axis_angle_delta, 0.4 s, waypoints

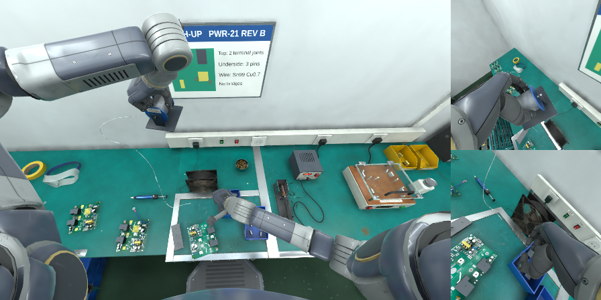R 356 21 133, -7 12 -99, 90 44 -1, 9, tips 17 30 107, 18 64 108, 7 44 74, -10 40 66, -22 39 59. L 517 173 579, 24 -7 -97, -22 -97 2, 41, tips 14 -17 124, 23 -74 126, 6 -74 125, -10 -43 56, -22 -42 51. Base. Head -2 54. Camera 108 -2 916, 58 -2 -81, -4 -100 0

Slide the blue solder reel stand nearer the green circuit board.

right position: 0.0 0.0 0.0; gripper: 0.9; thumb: 0.0 -0.1 0.0; index: 0.0 0.0 0.0; middle: 0.0 0.0 0.0; ring: 0.0 0.0 0.0; little: 0.0 0.0 0.0
left position: -1.8 -2.1 0.2; rotation: -0.01 0.00 -1.00 4.2; gripper: 2.7; thumb: 0.6 -4.2 -1.5; index: -0.2 2.3 -0.6; middle: -0.1 2.2 -0.9; ring: 0.0 0.0 0.0; little: 0.1 0.1 0.1
base: 0.0 0.0 0.0
